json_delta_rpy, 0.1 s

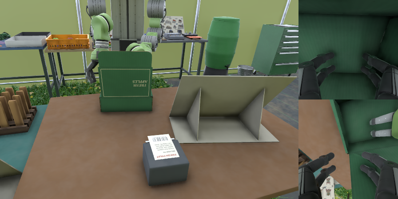R 658 -106 151, 27 -5 -96, 17 99 0, 66, tips 18 -41 142, 18 41 143, -18 39 143, -18 -41 143. L 619 51 18, 21 0 -98, -2 100 -1, 67, tips 18 42 143, 18 -42 143, -18 -41 143, -18 41 142. Base. Camera 1497 42 486, -89 8 -45, 7 100 3

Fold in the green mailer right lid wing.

{"right": {"position": {"x": 4.3, "y": 2.6, "z": -1.2}, "rotation": {"roll": 0.0, "pitch": 0.9, "yaw": 0.9}}, "left": {"grip": 0.40}}
